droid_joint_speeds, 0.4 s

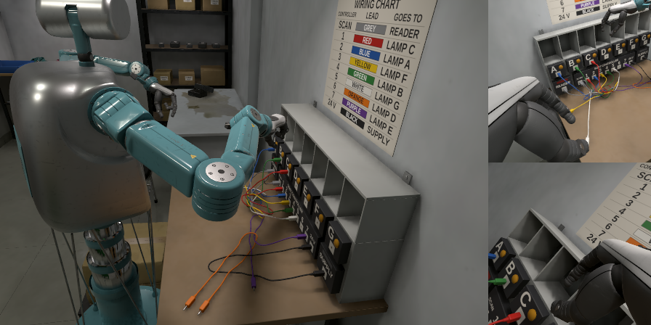R joints 34 74 -30 129 34 -47 54, 515 -296 308, 49 13 -86, 86 12 50, 14, tips 16 26 124, 15 68 125, 7 43 74. L joints 120 83 -119 130 113 -38 10, 360 197 289, -23 -46 -86, -83 56 -8, 16, tips 15 -25 124, 16 -68 125, 6 -43 74. Torso joints 356. Base. Camera -150 -930 692, 57 69 -46, 78 -62 3

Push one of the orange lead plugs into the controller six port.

[-0.24, -0.23, 0.46, 0.02, 1.09, -0.45, -0.63, 0.86, 0.000, 0.000, 0.000, 0.000, 0.000, 0.000, 0.000, 0.000, 0.000, 0.01, 0.00, 0.01, 0.00, 0.00, -0.01, 0.00, 0.83, 0.000, 0.000, 0.000, 0.000, 0.000, 0.000, 0.000, 0.000, 0.000, -0.003, 0.000, 0.000, 0.000]
